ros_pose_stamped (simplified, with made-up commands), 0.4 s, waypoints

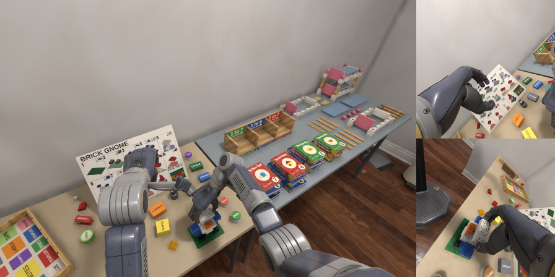R 509 -64 135, 0 0 -100, -37 93 0, 59, tips 14 9 124, 24 82 125, 6 83 125, -10 43 56, -22 41 51. L 520 83 404, 44 0 -90, -90 0 -44, 42, tips 15 -18 124, 24 -75 126, 6 -75 125, -10 -40 66, -21 -39 59. Base. Camera 118 -14 852, 75 -12 -65, -15 -99 0
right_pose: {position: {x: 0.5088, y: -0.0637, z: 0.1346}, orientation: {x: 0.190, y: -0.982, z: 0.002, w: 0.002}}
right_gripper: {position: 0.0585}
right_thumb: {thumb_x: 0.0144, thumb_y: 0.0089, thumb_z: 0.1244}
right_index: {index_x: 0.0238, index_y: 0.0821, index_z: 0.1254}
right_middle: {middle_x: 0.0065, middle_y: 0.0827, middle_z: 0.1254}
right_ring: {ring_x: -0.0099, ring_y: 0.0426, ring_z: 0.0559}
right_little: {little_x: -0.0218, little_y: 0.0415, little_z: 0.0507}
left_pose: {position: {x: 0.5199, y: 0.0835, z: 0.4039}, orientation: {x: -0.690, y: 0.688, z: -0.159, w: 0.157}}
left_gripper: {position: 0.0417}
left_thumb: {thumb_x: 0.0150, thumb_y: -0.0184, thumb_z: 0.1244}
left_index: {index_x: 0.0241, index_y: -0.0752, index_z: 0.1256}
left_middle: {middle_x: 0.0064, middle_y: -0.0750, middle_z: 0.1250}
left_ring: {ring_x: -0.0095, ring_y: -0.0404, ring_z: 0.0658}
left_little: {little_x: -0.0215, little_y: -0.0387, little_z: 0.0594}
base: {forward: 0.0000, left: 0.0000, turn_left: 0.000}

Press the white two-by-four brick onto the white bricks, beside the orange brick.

right_pose: {position: {x: 0.5091, y: -0.0639, z: 0.1312}, orientation: {x: 0.189, y: -0.982, z: 0.001, w: 0.001}}
right_gripper: {position: 0.0439}
right_thumb: {thumb_x: 0.0159, thumb_y: 0.0272, thumb_z: 0.1232}
right_index: {index_x: 0.0232, index_y: 0.0719, index_z: 0.1245}
right_middle: {middle_x: 0.0063, middle_y: 0.0746, middle_z: 0.1242}
right_ring: {ring_x: -0.0101, ring_y: 0.0429, ring_z: 0.0558}
right_little: {little_x: -0.0210, little_y: 0.0406, little_z: 0.0512}
left_pose: {position: {x: 0.5198, y: 0.0835, z: 0.4039}, orientation: {x: -0.690, y: 0.688, z: -0.160, w: 0.156}}
left_gripper: {position: 0.0418}
left_thumb: {thumb_x: 0.0152, thumb_y: -0.0185, thumb_z: 0.1244}
left_middle: {middle_x: 0.0064, middle_y: -0.0749, middle_z: 0.1250}
left_ring: {ring_x: -0.0095, ring_y: -0.0404, ring_z: 0.0659}
left_little: {little_x: -0.0213, little_y: -0.0387, little_z: 0.0594}
